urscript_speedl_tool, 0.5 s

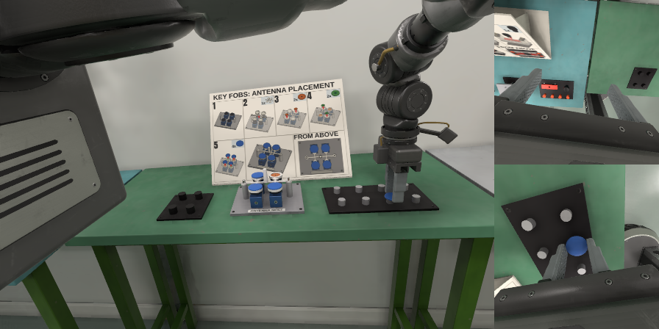R 297 313 532, 0 100 0, -13 0 -99, 34. L -555 3 813, 0 100 0, 96 0 -28, 110. Base. Camera 348, -4 36 93, 99 12 0

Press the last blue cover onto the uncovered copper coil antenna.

speedl(in_tool([-0.148, -0.049, -0.055, 0.00, 0.00, 0.00]), a=5) # right
rq_move(200) # right
speedl(in_tool([0.000, 0.000, 0.000, 0.00, 0.00, 0.00]), a=5) # left
rq_move(0) # left
set_base([0.000, 0.000, 0.000])
